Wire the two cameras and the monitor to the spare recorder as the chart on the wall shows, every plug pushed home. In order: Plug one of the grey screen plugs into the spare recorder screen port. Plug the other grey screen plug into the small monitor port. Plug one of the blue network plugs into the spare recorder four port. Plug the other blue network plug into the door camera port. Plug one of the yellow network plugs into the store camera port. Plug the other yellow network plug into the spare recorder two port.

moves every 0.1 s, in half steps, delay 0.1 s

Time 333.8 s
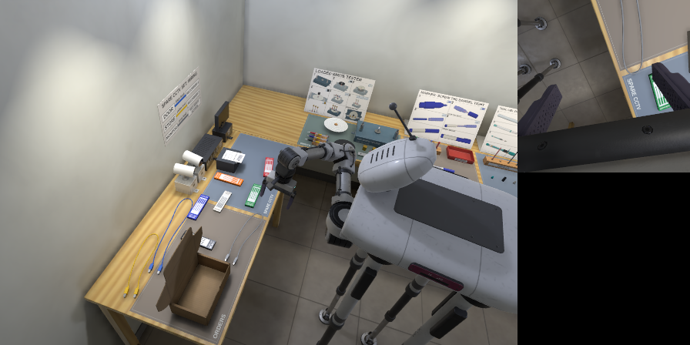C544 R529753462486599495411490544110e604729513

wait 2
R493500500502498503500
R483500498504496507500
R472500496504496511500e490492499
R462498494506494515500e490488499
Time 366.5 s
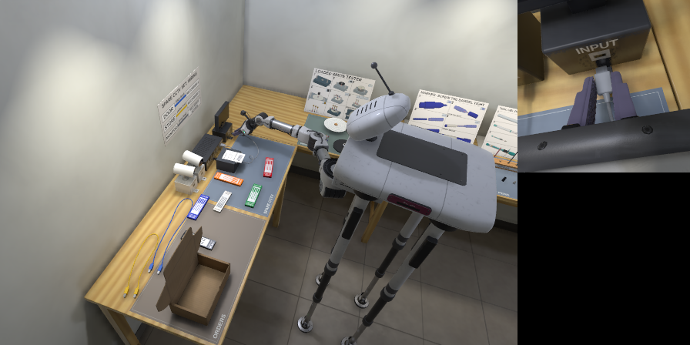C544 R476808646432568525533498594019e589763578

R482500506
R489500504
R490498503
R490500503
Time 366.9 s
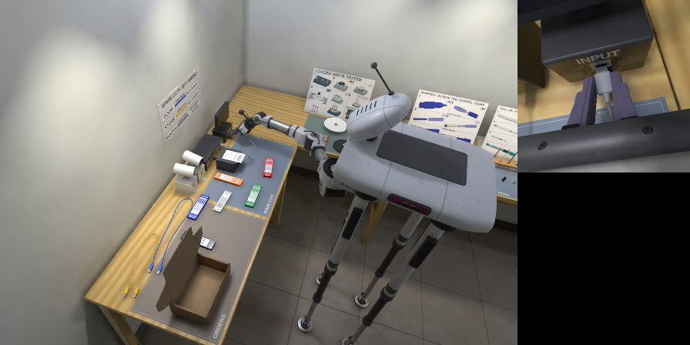C544 R473808647431568524532500595019e585764577

R489500504
R486500504
R484500505
R480500505
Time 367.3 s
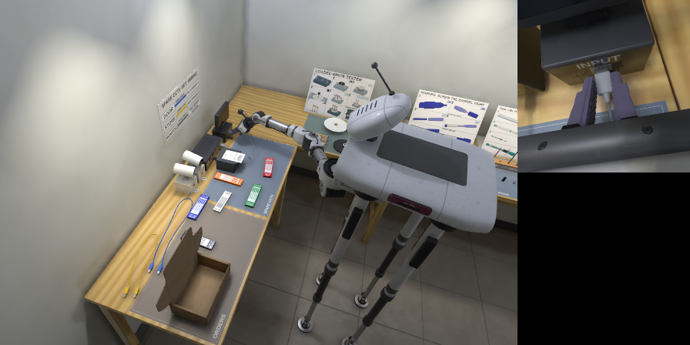C544 R472809648432569523532500595019e582764577

R480500505
R480500505
R489500502
R494500501
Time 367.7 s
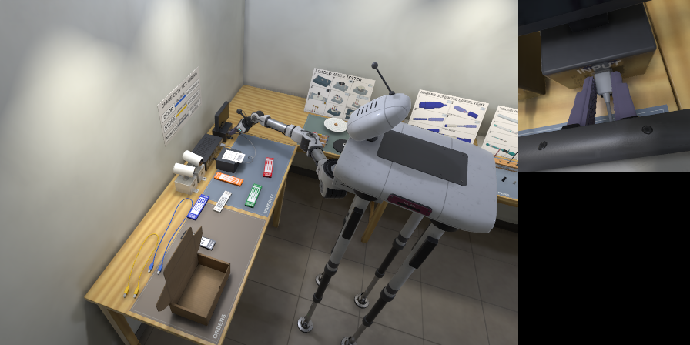C544 R471809648432570523532500595019e579763577

R500500500
R503500498
R503500498
hold
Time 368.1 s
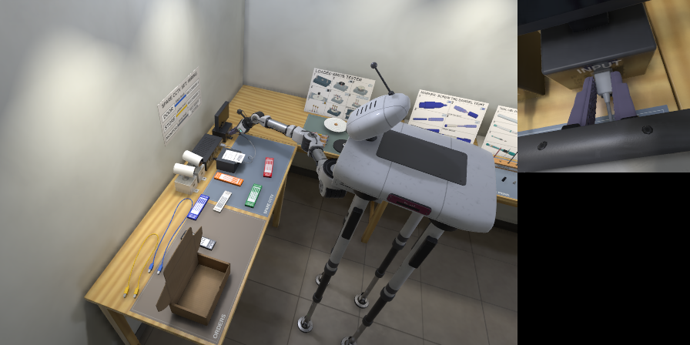C544 R471809648431568524532500595019e581764577

hold
R497500499
R494500501499500498510
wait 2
R496500500
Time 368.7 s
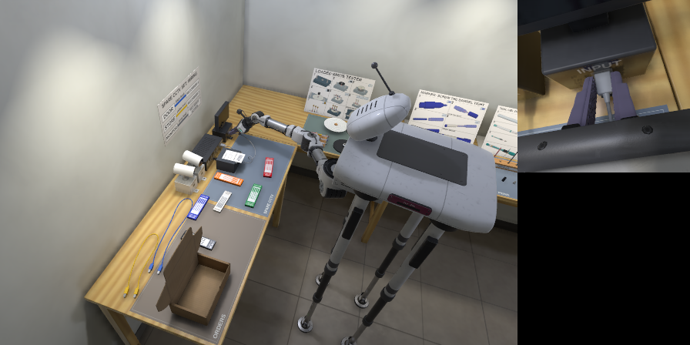C544 R471809648431569524532500595023e580764577

R502496499
R521482492
R537464483499500498500
R530446460496500489500
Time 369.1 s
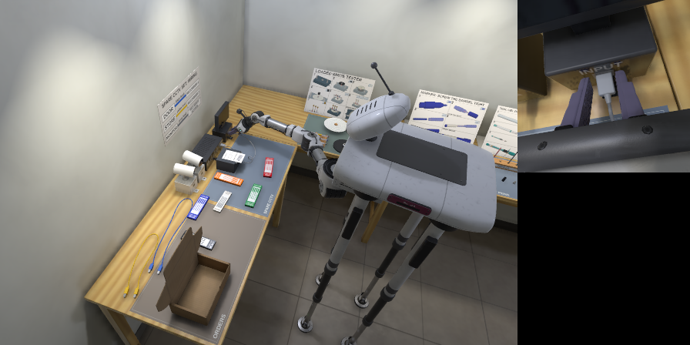C544 R471807647431569524532500595029e582763577

R505440432490498476509
R475456406488498463500
R454474390484498453516
R448486382482500450500
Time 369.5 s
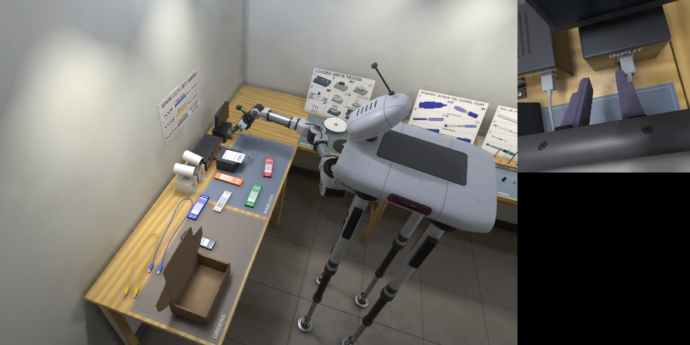C544 R473796634443580519532500595029e585750578

R448490382482500450523
R449494384484500449500
R451494388485498451500
R456494401486498457500
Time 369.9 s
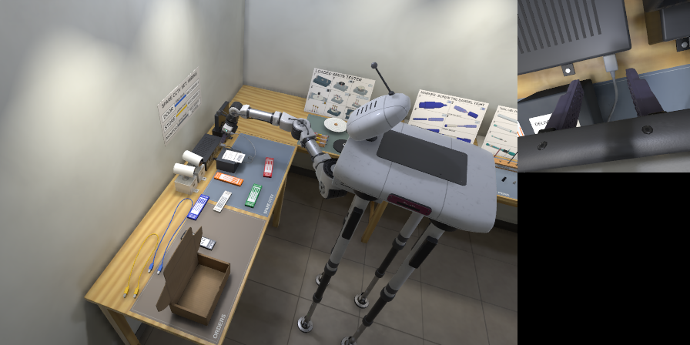C544 R462794610476597508531500595053e560739571

R466496418489500465500
R479508448491500477500
R489520474496500489503
R498518492
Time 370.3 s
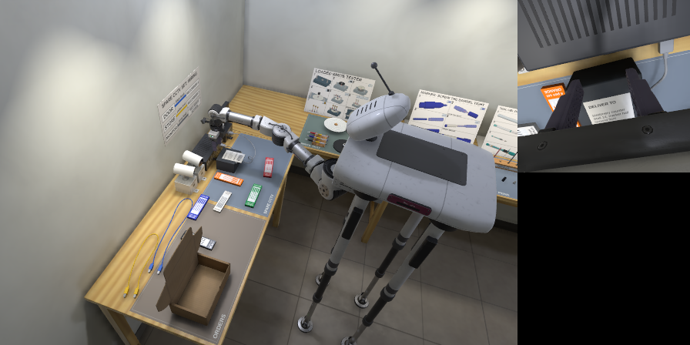C544 R455794592501600499531500595053e537739557

hold
R500500500
hold
hold
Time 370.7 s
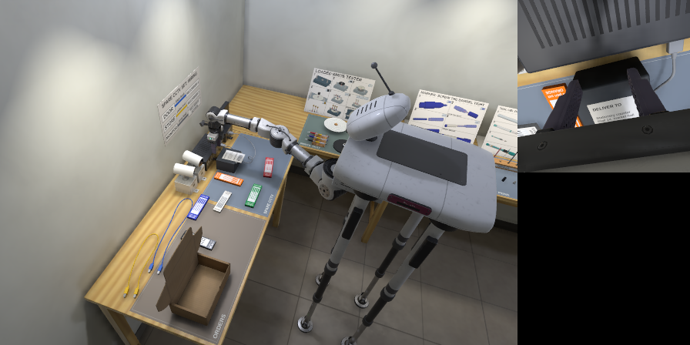C544 R455796591503600499531500595056e536740556

hold
R500524500
R500548500
R501564502
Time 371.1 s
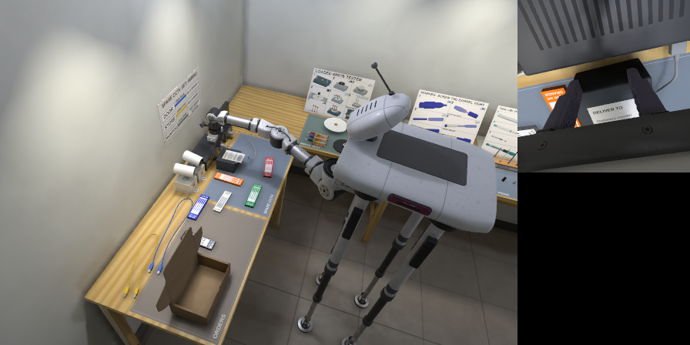C544 R455800591503600499531500595056e536741557

R501562502
R506546499
R511530496
R516514495
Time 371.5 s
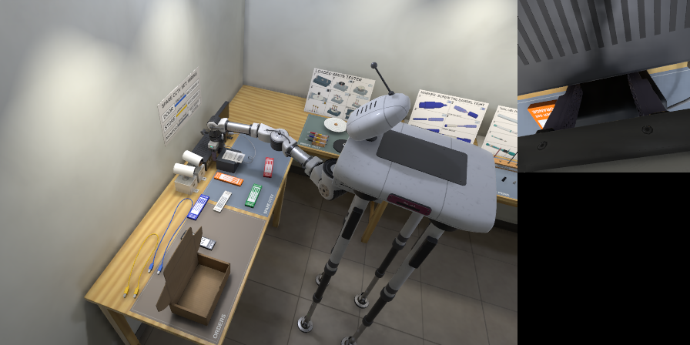C544 R455811591503600499531500595056e537747558

R516504495
R514500496
R511500496499502498500
hold
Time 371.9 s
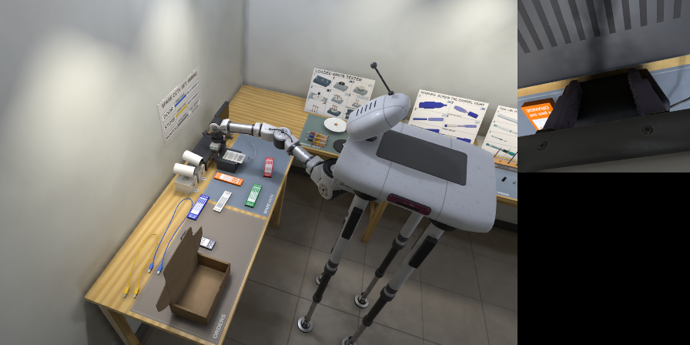C544 R457812591503600499530500595056e541747561

hold
R513502495
R524502490
R532502491
R532502491
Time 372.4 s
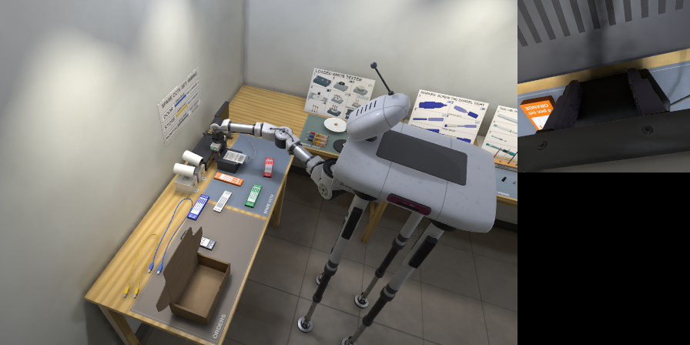C544 R459812590503600499530500595056e543746563

R530502492
R532502491
R530502492
R528502493
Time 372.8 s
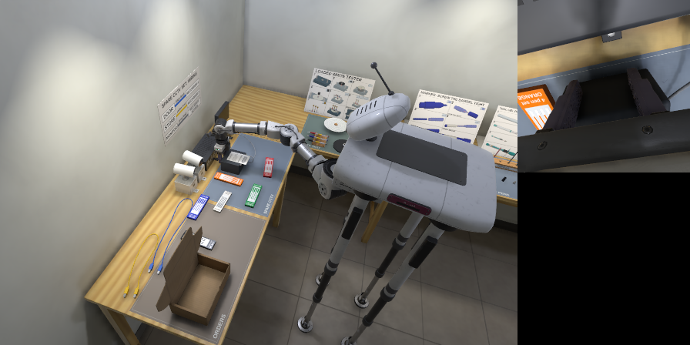C544 R464812588503600499531500595056e550745567

R520502495
hold
hold
R497498502
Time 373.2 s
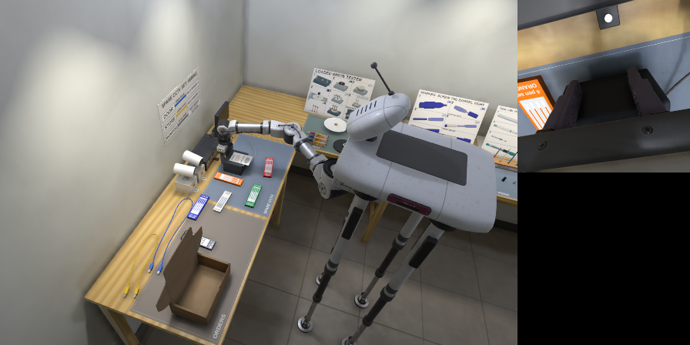C544 R467812587503600499531500595056e553744569

R489490504
R487466505
R494438501
R499408498
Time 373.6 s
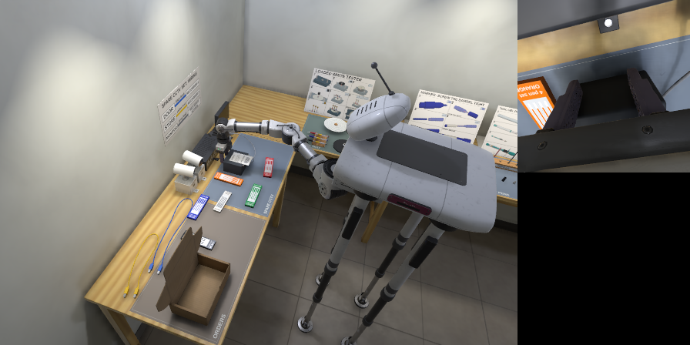C544 R466809588503600499531500595056e551743567

R502392492500494504495
R511400468503478517500
R524420442506462531489
R535452424505452541500
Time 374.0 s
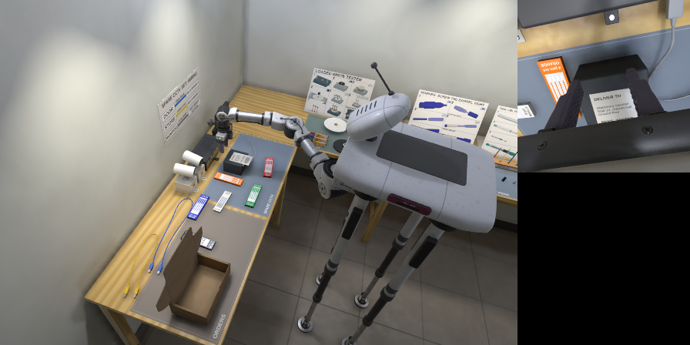C544 R466788585498600500524501597051e556732568

R537478413501448546495
R538490411495446547500
R540492410489444545494
R539492412485444546500
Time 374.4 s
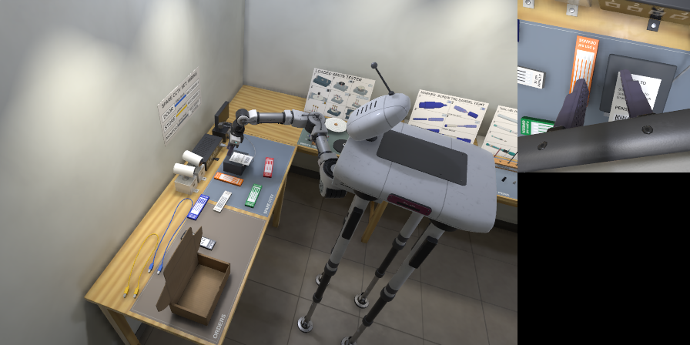C544 R474781567466594496487500599040e583732576

R538492418483448542497
R533492430482456536500
R525494444484464528500
R517496462487474517500
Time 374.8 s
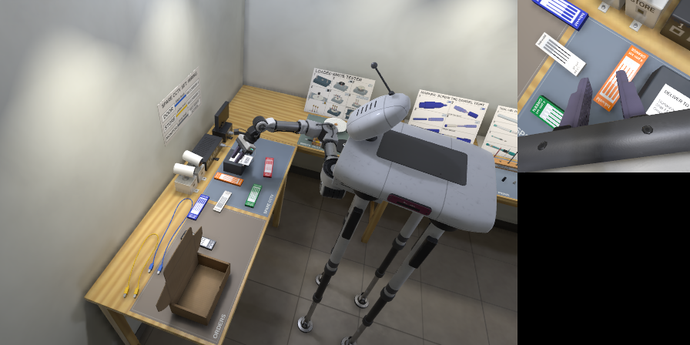C544 R482778550445578470452500588031e601750578

R510498478492484509500
R505500488496492505500
hold
hold
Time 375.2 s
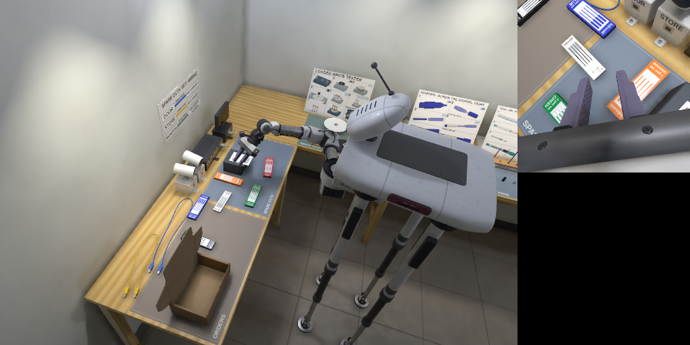C544 R485778544443571458440499580031e604759578

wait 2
B500501500
B501504500
B504509500
B507516500
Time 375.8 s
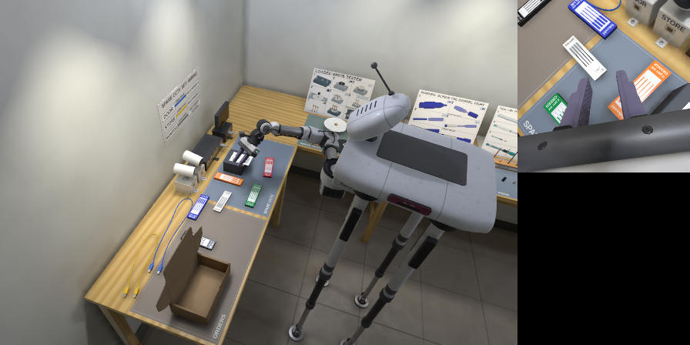C544 R484778544443571458440500580031e604759577

B509523500
B511528500
B513533501
B515536501
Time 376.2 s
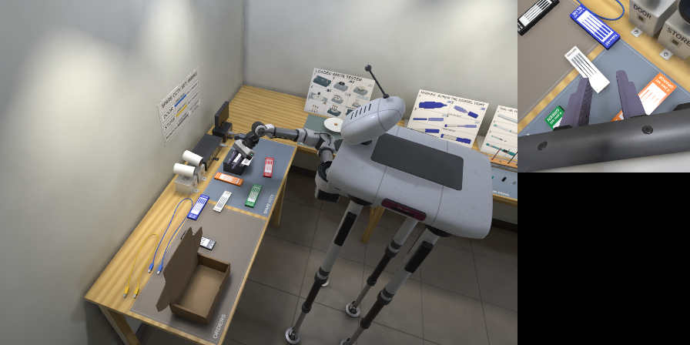C544 R478778539443571458440500580031e597759571

B516539500
R500500500 B517541500
B517541500
B516540501
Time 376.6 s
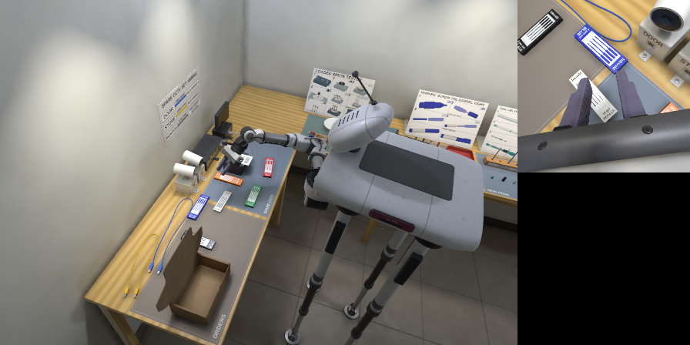C544 R463778526443571458440500580031e583759559

B515538501
B515535500
B513531500
B511526500
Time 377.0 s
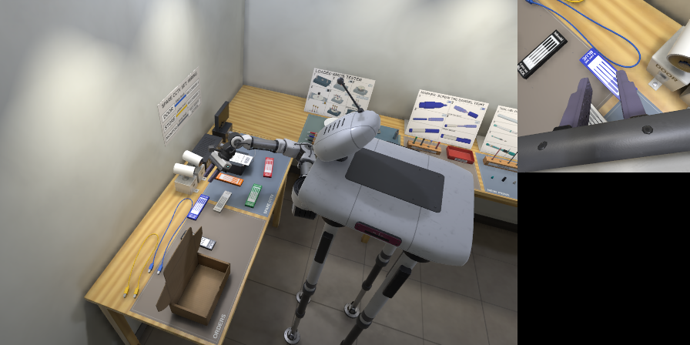C544 R450778514444571458440500580031e569759547

B508520500
B506514500
R501500502498500501500 B503508500
hold
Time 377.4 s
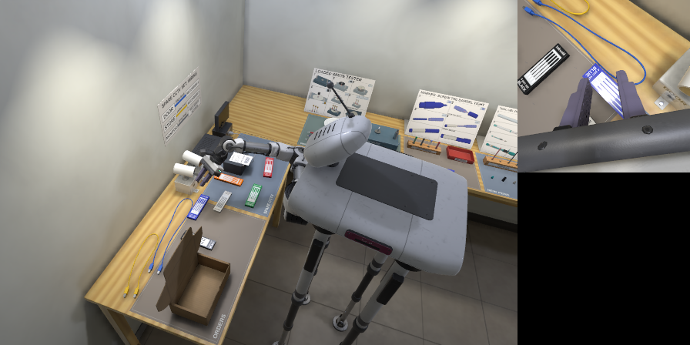C544 R442778507444571458440500580031e561759541

hold
hold
hold
hold
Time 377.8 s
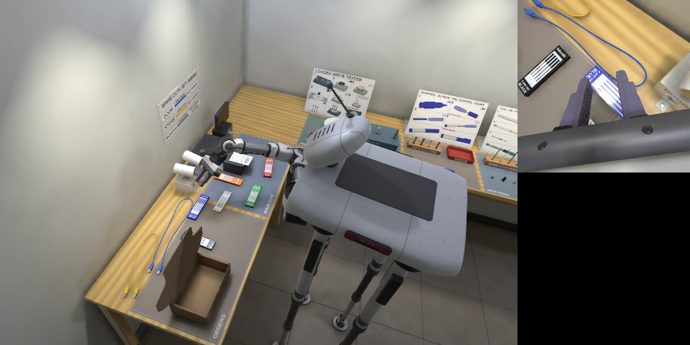C544 R442778507443570457440500580031e561760540

R489508474497492499500
R478520446495484499496
R466532418492476498500
R459536401491470496492
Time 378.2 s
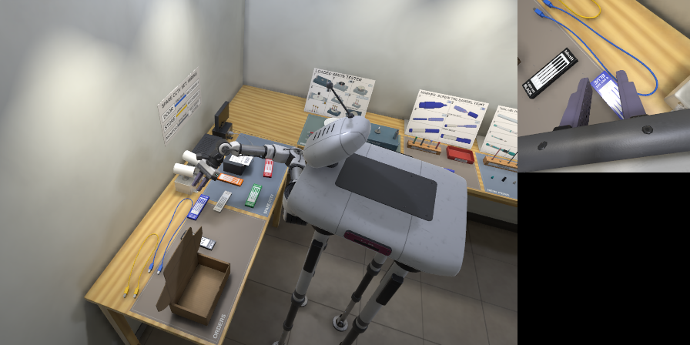C544 R438781499447570451434503575031e557761541

R455538392490466494500
R454538390490466494491
R454540390490466494500
R456540389492468493496
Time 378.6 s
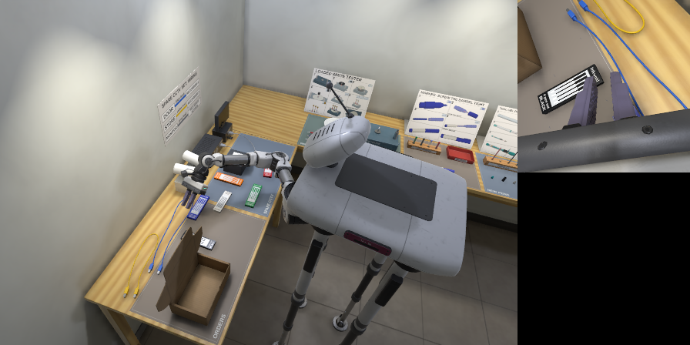C544 R429789476465567435418511556018e537767539

R457540391492468493500
R455538392492468493497
R455538392493468492500
R457538395493470492500
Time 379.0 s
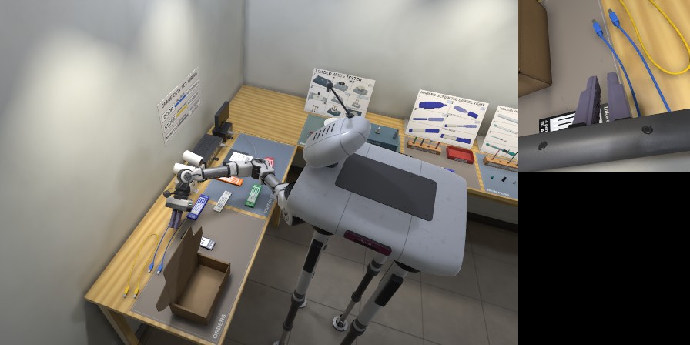C544 R419797452486564424407519533011e513772531

R464536410494474494500
R472536428495480496500
R484534453498490497500
R494530474
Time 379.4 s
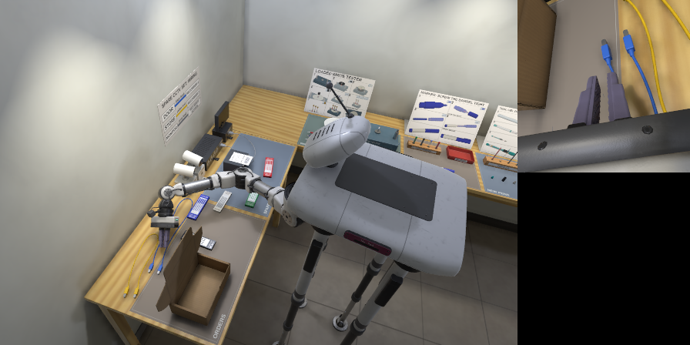C544 R412805434503561421404524515011e494776517

R497518490
hold
hold
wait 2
R494506466
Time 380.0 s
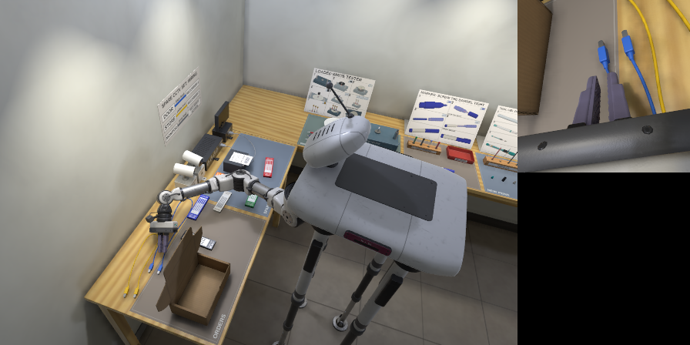C544 R411809432503561421404524515011e492778515

R489514433
R489518425500498500500
R492518442
R495520468
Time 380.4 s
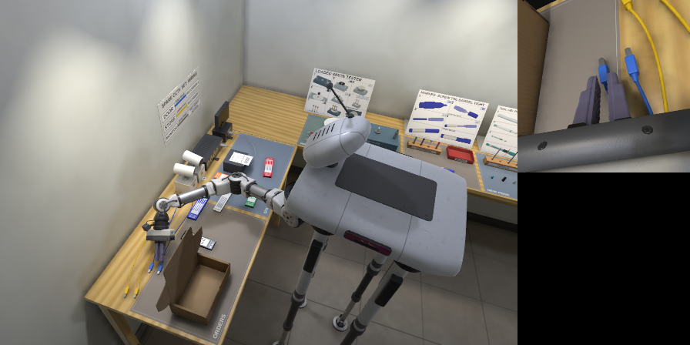C544 R410811422504561421404524514011e487778509

R499520491
R506512499500500504500
R515504498503500512500
R520504498507500535500
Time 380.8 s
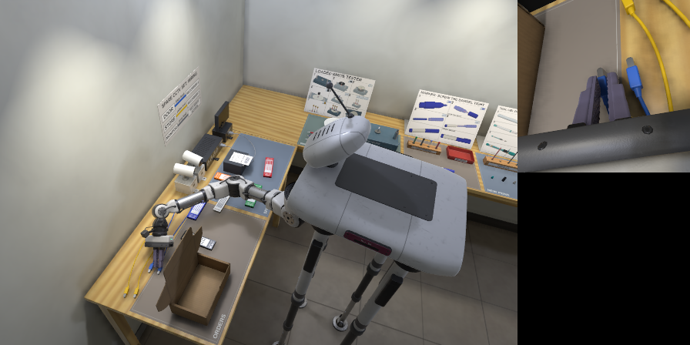C544 R409814418503561421404523514011e486780508

R522504499509500555500
R526506497507498540500
R526510497503498512506
R517510497
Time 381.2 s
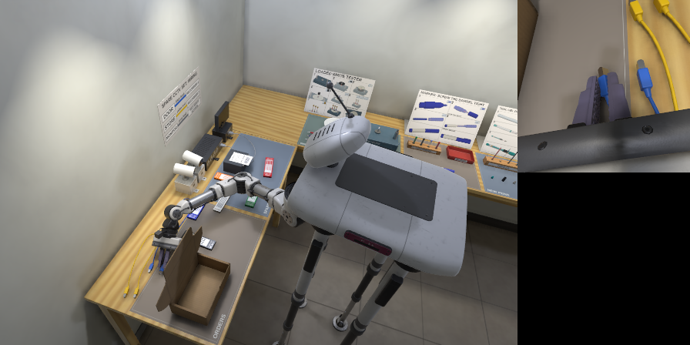C544 R414814417485563424401494515011e495782515

hold
hold
R500504500
R491506501
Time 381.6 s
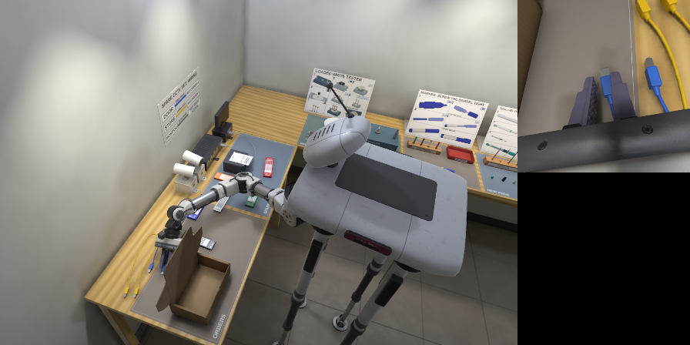C544 R416814417485562423401494515018e496782516

R485510502501500497500
R487512501500500493500
R490510503503500489500
R495508503523500489500
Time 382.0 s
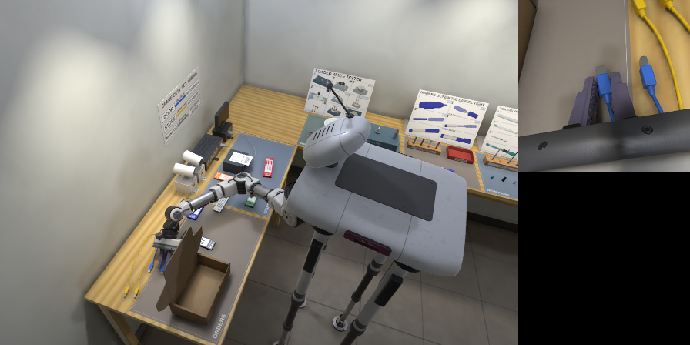C544 R413816417486563424401497515018e494783514

R498504504543500491482
R498500501535502496500
hold
R499502503
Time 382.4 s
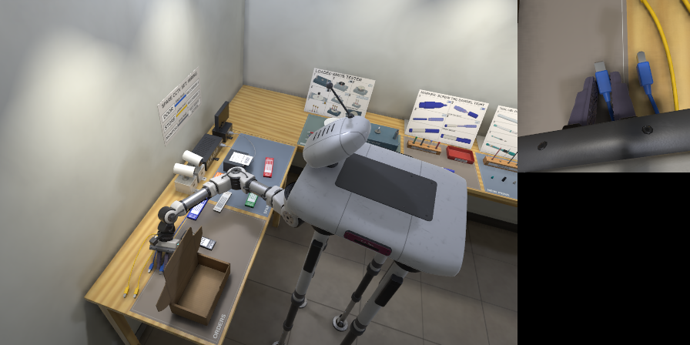C544 R413817417491577437401500514018e487770512

hold
hold
hold
R503472505500502500500
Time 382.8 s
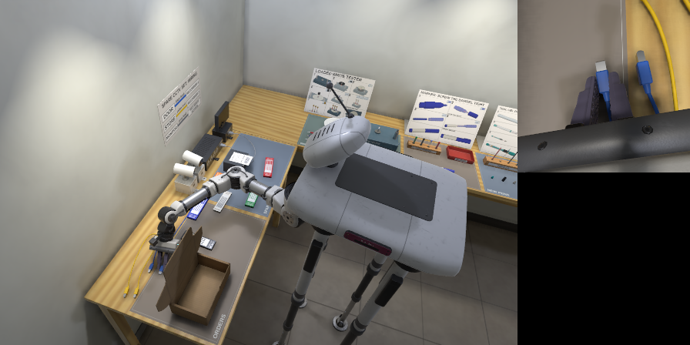C544 R413817418490579439401500515014e486770512

R507440517500506500500
R517416541500518500500
R526408564500530500500
R531404577500534500500
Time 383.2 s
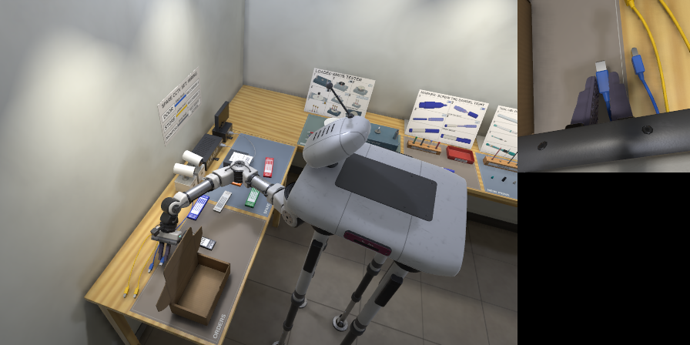C544 R415804424484579440403500525014e490764516

R533404580499536498500
R533408585499538498500
R533412589500542500500
R536424597500548500500
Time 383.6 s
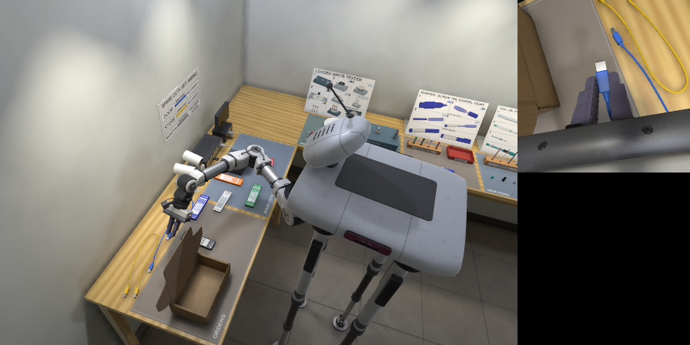C544 R422784442469579447414500551014e506751529

R538436605500552500500
R539452614499558498500
R540468620499564498500
R542486624502568499500
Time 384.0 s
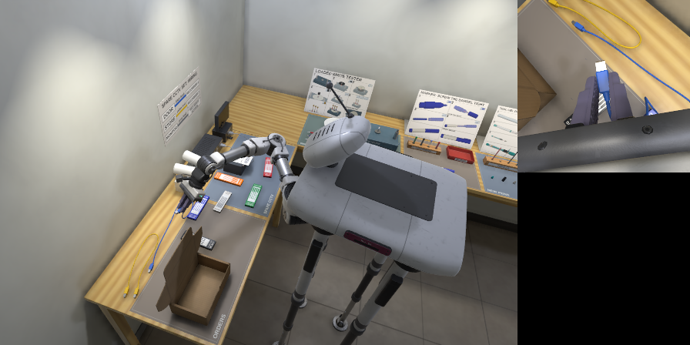C544 R431771465450579464442500581014e529739537

R543500625502570499500
R540512625500570500500
R539520626500568500500e580482495
R536528625500564500500
